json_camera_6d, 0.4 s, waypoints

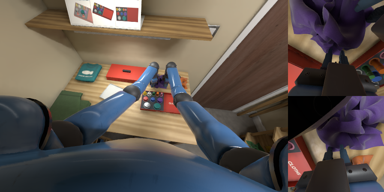R 205 -107 919, 0 51 86, 6 -86 51, 26. L 75 -107 918, 0 51 86, 35 81 -48, 25. Base. Camera 756, 0 -51 -86
{"right": {"position": [0.205, -0.107, 0.919], "rotation": [-0.998, -0.050, 0.028, 0.057, -0.861, 0.506], "gripper": 0.026}, "left": {"position": [0.075, -0.107, 0.918], "rotation": [0.938, -0.298, 0.178, 0.347, 0.809, -0.475], "gripper": 0.025}, "base": [0.000, 0.000, 0.000]}

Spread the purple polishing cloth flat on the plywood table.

{"right": {"position": [0.205, -0.103, 0.924], "rotation": [-0.999, -0.042, 0.024, 0.048, -0.861, 0.507], "gripper": 0.026}, "left": {"position": [0.075, -0.104, 0.923], "rotation": [0.938, -0.298, 0.177, 0.347, 0.809, -0.475], "gripper": 0.025}, "base": [0.000, 0.001, 0.000]}
